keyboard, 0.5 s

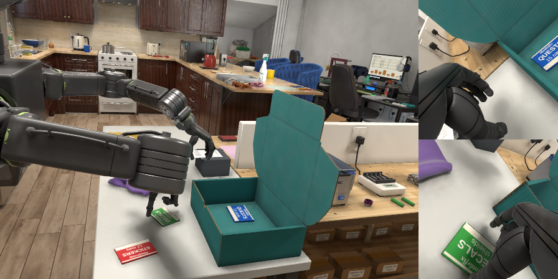R -91 494 818, 1 100 1, 75 -2 66, 58, tips 13 -9 104, 13 87 104, 5 37 62, -9 33 56, -18 33 51. L 5 384 978, 2 100 1, -97 2 -25, 40, tips 13 -13 104, 17 -66 106, 3 -66 105, -11 -66 102, -23 -68 92. Base. Camera 1302, 3 31 95, 100 -9 0

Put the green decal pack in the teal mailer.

R> d2 f4 s2 k1 j1 x7 thumb 0 5 1 index 0 -3 1 ring -1 1 -1 L> x1
